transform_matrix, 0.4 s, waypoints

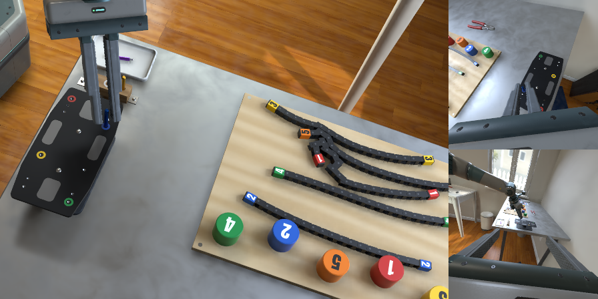R 596 -64 243, 65 70 -30, 75 -65 12, 128. L 902 296 82, 57 -1 -82, -2 -100 0, 15. Camera 1411 152 839, -45 32 -83, 31 93 19
right matrix: 0.114 0.750 0.651 0.596 0.301 -0.651 0.697 -0.064 0.947 0.117 -0.300 0.243; gripper: 0.128
left matrix: 0.821 -0.018 0.571 0.902 -0.016 -1.000 -0.008 0.296 0.571 -0.003 -0.821 0.082; gripper: 0.015

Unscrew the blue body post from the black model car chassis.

right matrix: 0.113 0.750 0.652 0.596 0.301 -0.651 0.697 -0.064 0.947 0.118 -0.299 0.243
left matrix: 0.696 -0.526 0.489 0.903 -0.432 -0.851 -0.300 0.298 0.574 -0.003 -0.819 0.081
